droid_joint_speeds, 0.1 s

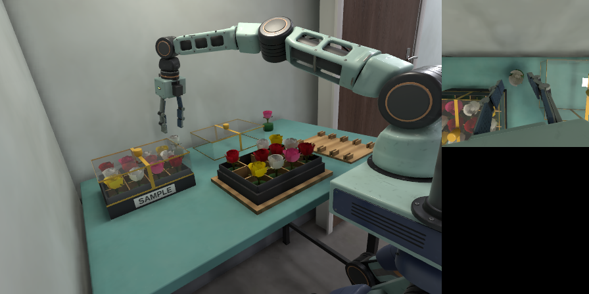R joints -3 65 62 44 -58 78 25, 709 269 143, 23 7 -97, 26 -96 -1, 64. Torso joints 295. Base. Camera -174 558 371, 82 -45 -35, -52 -84 -12

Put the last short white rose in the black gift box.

[0.00, 0.13, -0.08, 0.02, -0.02, -0.16, 0.00, 0.54, 0.000, 0.000, 0.000, 0.00]
